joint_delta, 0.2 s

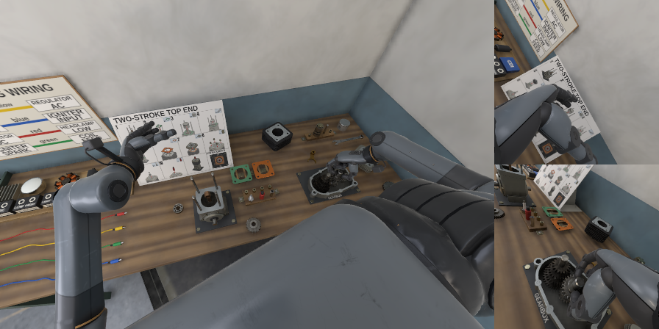R joints -43 60 18 99 97 -52 -41, 269 -542 83, -19 16 -97, 95 29 -14, 13, tips 17 26 108, 26 65 109, 6 45 64, -14 43 56. L joints 2 16 -12 119 -147 47 -88, 549 -1 357, 37 -92 -10, -83 -38 40, 96, tips 17 13 122, 29 -106 123, 6 -107 125, -18 -107 121. Torso joints 776. Base. Camera 112 -34 738, 48 -27 -83, -48 -88 0

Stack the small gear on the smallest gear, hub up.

R520496472478497512486487t504517492i499484491m500500500r500500500 L499501500500501499500500 B500500500
